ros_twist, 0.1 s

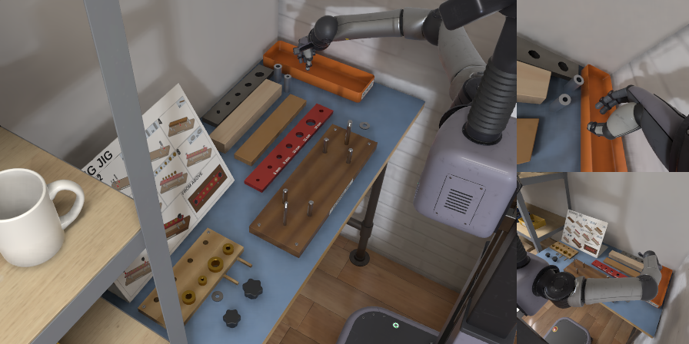R 574 -446 89, 0 0 -100, 71 -71 0, 25, tips 12 21 105, 20 58 105, 5 58 106, -8 34 55. Base. Camera 73 834 1113, 31 -60 -74, -89 -46 0

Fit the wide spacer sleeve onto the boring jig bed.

twist: {linear: {x: 0.000, y: 0.000, z: 0.000}, angular: {x: 0.00, y: 0.00, z: 0.00}}
gripper: {position: 0.024}
thumb: {thumb_x: 0.000, thumb_y: 0.000, thumb_z: 0.000}
index: {index_x: 0.000, index_y: 0.000, index_z: 0.000}
middle: {middle_x: 0.000, middle_y: 0.000, middle_z: 0.000}
ring: {ring_x: 0.000, ring_y: 0.000, ring_z: 0.000}
cmd_vel: {linear: {x: 0.030, y: -0.140}, angular: {z: -0.03}}
